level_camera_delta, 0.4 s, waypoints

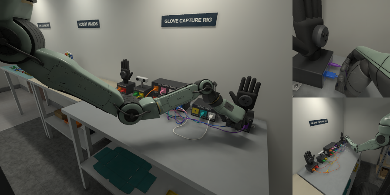R 434 416 629, 34 90 28, 74 -7 -67, 2, tips 22 41 128, 24 72 131, 8 52 89, -14 48 80. Base. Camera 467, 0 40 92, 100 -1 0

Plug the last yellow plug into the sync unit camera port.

R374466558500491501499t500500500i500500500m500500500r500500500
